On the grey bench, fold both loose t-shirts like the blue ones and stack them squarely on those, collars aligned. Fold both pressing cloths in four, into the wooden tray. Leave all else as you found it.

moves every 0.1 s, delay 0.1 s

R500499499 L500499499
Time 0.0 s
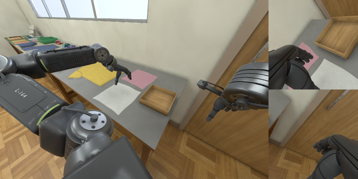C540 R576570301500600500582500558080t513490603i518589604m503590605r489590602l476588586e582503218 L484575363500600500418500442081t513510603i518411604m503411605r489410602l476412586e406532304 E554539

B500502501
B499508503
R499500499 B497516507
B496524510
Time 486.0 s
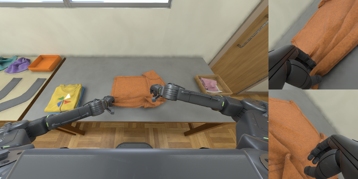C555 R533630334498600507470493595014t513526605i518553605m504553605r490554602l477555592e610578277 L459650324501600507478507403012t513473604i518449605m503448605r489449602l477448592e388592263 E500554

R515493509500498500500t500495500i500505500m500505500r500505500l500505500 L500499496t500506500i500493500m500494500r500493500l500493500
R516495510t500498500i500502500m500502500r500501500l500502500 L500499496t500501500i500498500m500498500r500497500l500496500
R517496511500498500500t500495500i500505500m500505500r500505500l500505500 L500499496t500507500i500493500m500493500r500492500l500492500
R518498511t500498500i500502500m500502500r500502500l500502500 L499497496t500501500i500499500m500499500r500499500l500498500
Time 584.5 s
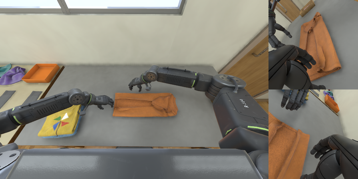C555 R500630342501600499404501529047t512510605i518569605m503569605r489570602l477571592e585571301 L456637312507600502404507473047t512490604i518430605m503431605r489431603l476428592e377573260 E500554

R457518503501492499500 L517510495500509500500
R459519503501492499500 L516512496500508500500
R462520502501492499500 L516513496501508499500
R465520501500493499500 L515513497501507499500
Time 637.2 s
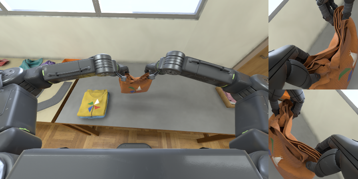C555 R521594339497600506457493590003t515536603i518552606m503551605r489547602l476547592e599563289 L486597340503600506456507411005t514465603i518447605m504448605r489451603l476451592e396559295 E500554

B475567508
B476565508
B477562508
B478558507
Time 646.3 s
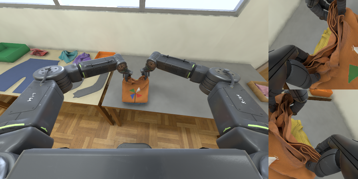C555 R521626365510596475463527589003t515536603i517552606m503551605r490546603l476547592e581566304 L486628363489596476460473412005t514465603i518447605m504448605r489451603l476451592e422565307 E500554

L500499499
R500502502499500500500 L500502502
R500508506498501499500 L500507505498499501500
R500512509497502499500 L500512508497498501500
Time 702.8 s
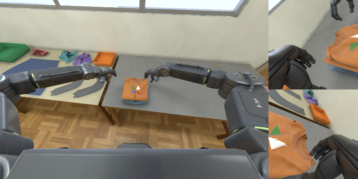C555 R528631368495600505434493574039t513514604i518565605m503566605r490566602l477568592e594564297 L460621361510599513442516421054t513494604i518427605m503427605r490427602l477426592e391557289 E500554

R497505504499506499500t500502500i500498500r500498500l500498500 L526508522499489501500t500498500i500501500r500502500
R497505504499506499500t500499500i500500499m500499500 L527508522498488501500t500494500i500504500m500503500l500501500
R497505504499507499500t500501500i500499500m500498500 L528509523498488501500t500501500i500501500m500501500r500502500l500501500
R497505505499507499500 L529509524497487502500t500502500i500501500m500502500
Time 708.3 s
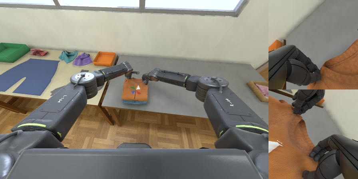C555 R524649376500600500459500591030t513518604i518561605m503561605r490561602l476563592e578575302 L491646386500600493498493400000t513467605i517458606m503459605r490462602l477460592e447575308 E500554

R496499502 L496499502504500500500
R496499503 L496499502504500500500
R496499503500500500500 L496499502504500500500
R496499503 L496499502504500500500
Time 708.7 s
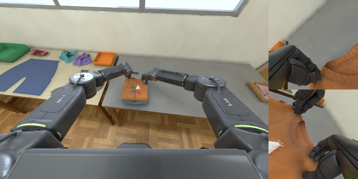C555 R523650377500600500459500591030t513518604i518561605m503561605r490561602l476563592e576575303 L490646388500600498498498400000t513467605i517458606m503459605r490462602l477460592e445575308 E500554

R495499503 L495499502504500500500
R495499503t500500501 L496499502503500500500
R496499503 L497499502503500500500
R497499502 L498499501
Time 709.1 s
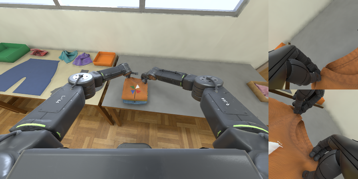C555 R521650378500600500459500591030t512518604i518561605m503561605r490561602l476563592e575575303 L489646389500600502498502400000t513467605i517458606m503459605r490462602l477460592e444576308 E500554

R498500501
L498499499501500500500
hold
Rt501501499 L499499498
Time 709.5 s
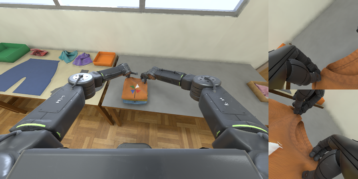C555 R521650379500600500459500591031t512517605i518561605m503561605r490561602l476563592e573576304 L488646390500600503498503400000t513467605i517458606m503459605r490462602l477460592e444576308 E500554

hold
hold
Rt500501500
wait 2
R500500499
R500500500
R499501501
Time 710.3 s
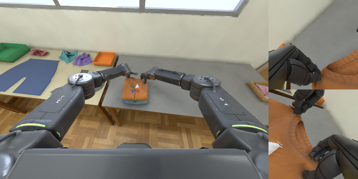C555 R521650380500600500459500591030t513518605i518561605m503561605r490561602l476563592e573576304 L488646390500600504498504400000t513467605i517458606m503459605r490462602l477460592e444576308 E500554

R499500502
R499500503
R499500503
R499500504
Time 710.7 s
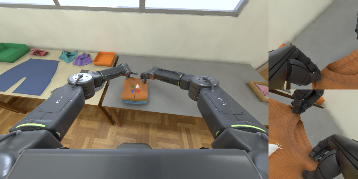C555 R521650381500600500459500591030t513518605i518561605m503561605r490561602l476563592e572576304 L488646390500600504498504400000t513467605i517458606m503459605r490462602l477460592e444576308 E500554

R499499504t499500500
R500499503
R500499502
hold
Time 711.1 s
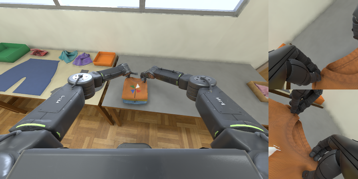C555 R521650382500600500459500591030t512518605i518561605m503561605r490561602l476563592e570576304 L488646390500600504498504400000t513467605i517458606m503459605r490462602l477460592e444576308 E500554

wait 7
Rt500501499
hold
hold
Rt500501500
hold
Rt500503500i500499500m500499500r500496500l501495500 L500499499502501500500t501488496i500505498m501501499r500497501l500498500e503498502
Rt501507499i500496499m500498499r500495500l501494500e496498502 L500499500503501500500t500494498i500502499m501499499r500496501l500496500
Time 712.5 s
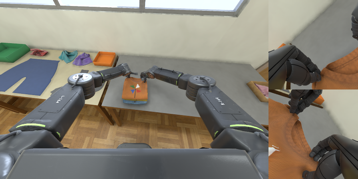C555 R521651383500600500459500591030t512518604i518561605m503561605r490561602l476563592e569577305 L488646390500600504498504400000t513467605i518458606m503459605r490462602l477460592e444576308 E500554

Rt501508499r500495500 L500498501504502500500t500503499i500491501m501491500r500492500l500490500
Rt500505499i500497500m500498500l500497500 L500497502505502499500t500499499i500499500m500497500r500495500l500496500
Rt500501500r500498500l500498500 L499498502505502500500t500505499i500494499m500492500r500491500l500494500
Ri500500501 L499498502505502500500t500502500i500499499m500498500r500496500
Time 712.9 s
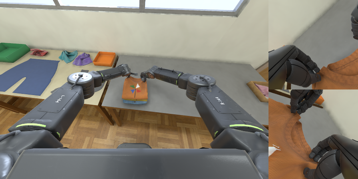C555 R521651383500600500459500591021t513524603i518557604m503559604r490556602l477557592e569576305 L488646391500600507496507400002t513468605i518453606m503454605r490455602l477453592e443575308 E500554

R499496498t500498500i500501500m500501500r500501500l500501500 L499498501505502500500t500507500i500493499m500493500r500492500l500493500
R500492498t500496501i500503500m500502500r500505500l500505500 L500498501505501500500t500502500i500497500m500498500r500498500l500496500
R500488498t500493501i500505500m500504500r500508500l500508500 L500498501505501499500t500507500i500493500m500493500r500493500l500493500
R500485498t500495501r500506500l500506500 L501497501505502499500t500502500i500498500m500498500r500498500l500497500
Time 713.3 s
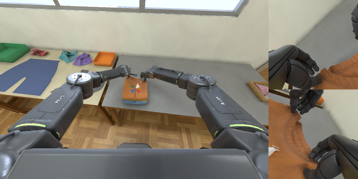C555 R520650383500600500459500591024t513522604i518558605m503559605r490556602l477558592e570575305 L488645392500599513494513401012t512473604i518449605m503448605r490448602l477447592e442576308 E500554

R500484498t500495500i500504500m500504500r500505500l500505500 L500495502t500507500i500493500m500493500r500493500l500493500
R501483498501499501500 L500493502502502500500t500502500i500498500m500498500r500498500l500498500
R502482497501497501500t500497500i500503500m500503500r500503500l500503500 L500491503502502500500t500507500i500494500m500494500r500493500l500494500
R505481497502495502500 L500489503502503500500t500502500i500498500m500498500r500498500l500498500
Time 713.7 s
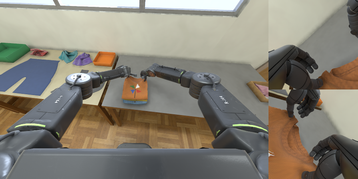C555 R520645383500600500459499591035t513516604i518563605m503563605r490563602l477565592e572573305 L489644393502599517492517402022t512478604i518443605m503443605r490443602l477441592e441576308 E500554

R509480495503493502500t500497500i500503500m500503500r500503500l500503500 L500487502501503500500t500507500i500494500m500494500r500494500l500494500
R512479494504492502500t500497500 L499486501501504500500t500502500i500498500m500498500r500499500l500498500
R516478492504492502500t500496500i500503500m500503500r500503500l500503500 L497485498501506500500t500506500i500495500m500495500r500495500l500495500
R519478491504491503500 L493484496501509500500t500502500i500498500m500498500r500498500l500498500
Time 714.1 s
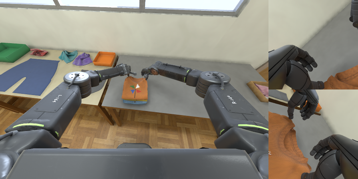C555 R523639382498600504453496588041t513513604i518566605m503566605r490566602l477568592e578570304 L489641394502598519489519402032t512483604i518438605m503438605r490438602l476436592e440574309 E500554

R522479489503491503500t500497500i500503500m500503500r500503500l500503500 L487483492501512500500t500505500i500496500m500496500r500495500l500495500
R524480488504491503500e529489488 L480481489501514500500t500502500i500498500m500498500r500498500l500498500
R525482487504491503500t500497500i500503500m500503500r500503500l500503500 L473481484500515499500t500505500i500496500m500496500r500496500l501496500
R524484487504491503500 L468480481500515499500t500502500i500498500m500498500r500498500l501498499e454479492
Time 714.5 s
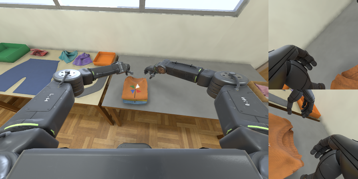C555 R530632379494600508445490583047t513509604i518569605m503569605r490569602l477572592e588567300 L485636393504598520478520405040t512487604i518435605m503434605r490434602l476432592e431570308 E500554

R523487487503491502500t500497500i500503500m500503500r500503500l500502500 L464481477500515499500t501505500i500496500m500496500r500496500l500496500e452477488
R522488487503492502500 L463481475500516499500t501502500i500498500m500498500r500498500l500498500e454475486
R521490485502493502500t500498500i500502500r500502500l500501500 L465484474500515499500t500504500i500496500m500496500r500496500l500498500e459476485
R520491484502494503500t500498500i500502500m500502500r500502500l500502499 L469486473500514500500t500502500i500498500m500498500r500498500l500499500
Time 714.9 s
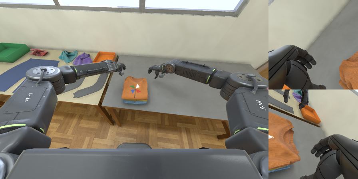C555 R538627375490599512436485575053t513506604i518572605m503573605r490573602l477575592e599564293 L473629386508598519459521411048t513491605i518431605m503431605r490430602l477428592e412561304 E500554

R520491482502494503500 L473487472500512500500t500503500i500497500m500497500r500497500l500499500
R520492481502494503500t500498500i500502500m500502500r500502500 L475488472499511500500l500497500
R520492480501494502500 L476488471499510500500t500503500i500497500m500497500r500497500l500499500
R520493479501494502500t500498500i500502500m500502500r500502500l500504499 L477489470499509500500l500497499
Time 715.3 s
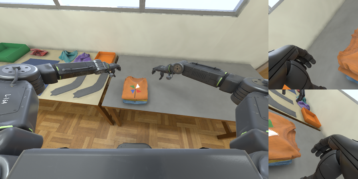C555 R544625370487598513432481571057t513505604i518574605m503574605r490574602l477574592e605564288 L465625379511598519449521417053t513494605i518428605m503428605r489427602l477426592e403556299 E500554

R519493478502494502500 L478490469499509500500t500502500i500498500m500498500r500498500
R518494477502494502500t500498500r500502500l499504499 L479491469499509499500t500502500i500498500m500498500r500498500l500497499
R517494477502495502500i500501500 L480492468499509499500t500502500m500498500e478487479
R517495477501495502500t500498500i500501500m500501500l500502499 L481493468499508500500t500502500i500498500m500498500r500498500e477496477
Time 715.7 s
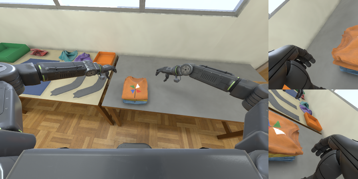C555 R551622363484598515427478565061t513503604i518576605m503576605r489577602l477577591e613565279 L457621369513598517439521423059t513496605i518425605m503425605r489424602l477422591e393549291 E500554

R516496478501495502500t500499500i500501500 L483494468500508500500t500502500l500499500e478500475
R515497478501495502500t500499500i500501500m500502500r500501500 L484494469500508500500t500502500i500498500m500498500r500498500
R514498479501496502500i500501500 L486495470500507500500
R513498480501496502500t500499500i500501500r500501500 L488496471499507500500l500498499
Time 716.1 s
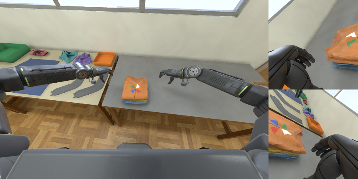C555 R556621357481597515425476561063t513502604i518577605m503577605r489577602l477579590e616565274 L451619360514598516434521428062t513498605i518423605m503423605r489423602l477422591e387549285 E500554

R512498481501496502500i500501500 L489497473499506500500t500501500r500499500
R511498483501496501500t500499500i500501500r500501500 L490498475499506500500t500501500i499499500m500499500
R510499484501497501500 L492498479500505500500
R508499487501497501500 L493498481500504500500i500499500
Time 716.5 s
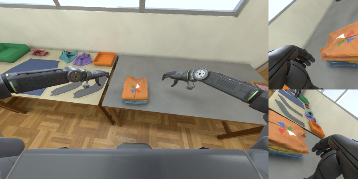C555 R560621350478596516422473557065t512500604i518578605m503578605r489578603l477579590e620564267 L447618351515598515428521434065t513499605i518422605m503422605r489422602l477422591e380550276 E500554

R506500491 L496499487500503500500
hold
hold
hold
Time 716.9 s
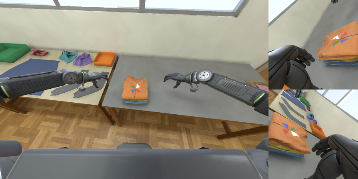C555 R562621348477596516421472555065t512500604i518578605m503578605r489579603l477579590e621564265 L446618347516598514426521436066t513500605i518422605m503422605r489421602l477422591e379550273 E500554

hold
hold
hold
hold
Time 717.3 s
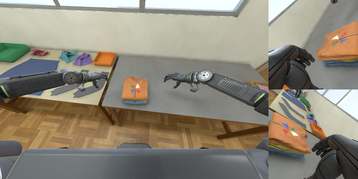C555 R562621347477596516421472555065t512500604i518578605m503578605r489579603l477579590e621564265 L446618347516598514426521436066t513500605i518422605m503422605r489421602l477422591e379550273 E500554

L500500499
hold
hold
hold
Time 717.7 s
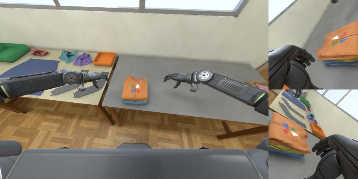C555 R562621348477596516421472555065t512500604i518578605m503578605r489579603l477579590e621564265 L446618347516598514426521436066t513500605i518422605m503422605r489421602l477422591e379550273 E500554

hold
hold
hold
hold
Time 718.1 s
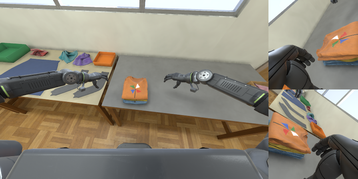C555 R562621348477596516421472555065t512500604i518578605m503578605r489579603l477579590e621564265 L446618347516598514426521436066t513500605i518422605m503422605r489421602l477422591e379550273 E500554

done
